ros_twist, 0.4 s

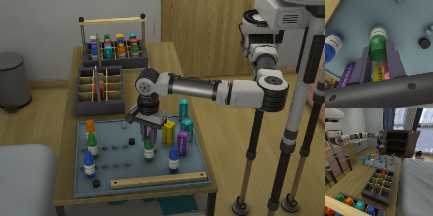R 667 263 97, 0 0 -100, 83 -56 0, 23. Base. Camera 747 1297 959, -10 -81 -58, -99 12 0

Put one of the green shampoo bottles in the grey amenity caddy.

twist: {linear: {x: 0.011, y: -0.012, z: 0.082}, angular: {x: 0.00, y: 0.00, z: 0.09}}
gripper: {position: 0.020}
cmd_vel: {linear: {x: 0.000, y: 0.000}, angular: {z: 0.000}}
